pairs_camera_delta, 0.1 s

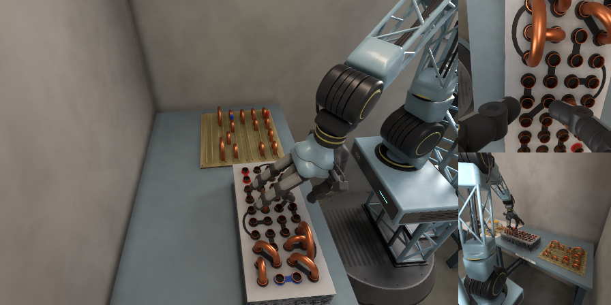R 177 105 650, -11 75 66, -99 -2 -14, 30, tips 0 -27 175, 30 112 166, 0 25 177, -30 112 167. Base. Camera 694, -5 -75 -66

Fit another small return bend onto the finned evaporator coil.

position x=-1 y=-33 z=+49 rotation rx=+0.1 ry=+0.3 rz=-0.2 grip=+3 thumb thumb_x=+0 thumb_y=-2 thumb_z=+1 index index_x=+0 index_y=+10 index_z=-8 middle middle_x=+0 middle_y=+1 middle_z=+1 ring ring_x=+0 ring_y=+11 ring_z=-8 | base forward=+0 left=+0 turn_left=+0.0
